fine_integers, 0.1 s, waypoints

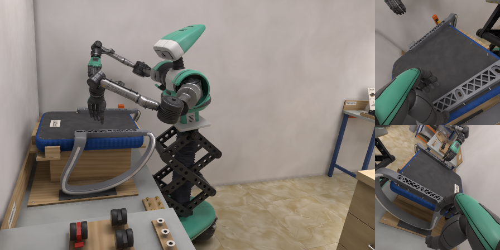R 470 -367 418, -1 0 -100, 16 99 0, 55, tips 15 11 124, 21 81 126, 4 82 126, -13 82 122, -28 85 110. L 493 208 327, -7 8 -99, 2 100 8, 57, tips 15 -11 124, 21 -83 125, 4 -82 125, -12 -83 122, -27 -85 109. Base. Camera 612 1533 739, -37 -88 -30, -93 35 10
46952,-36672,41820,-2466,-31215,-7,5527,1534,1132,12444,2071,8134,12579,413,8185,12556,-1280,8180,12179,-2766,8461,10959,49298,20841,32699,-233,-30692,-1171,5672,1541,-1068,12408,2132,-8252,12537,384,-8229,12515,-1203,-8251,12180,-2708,-8453,10909,0,0,0

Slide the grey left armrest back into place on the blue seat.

47267,-31998,40192,-2462,-31239,-43,4496,1540,1390,12445,2068,7894,12579,415,7969,12558,-1281,7926,12177,-2773,8114,10956,49307,20853,32703,-232,-30695,-1169,5659,1558,-1043,12375,2127,-8301,12505,389,-8277,12534,-1200,-8271,12181,-2713,-8443,10911,-24,-23,0
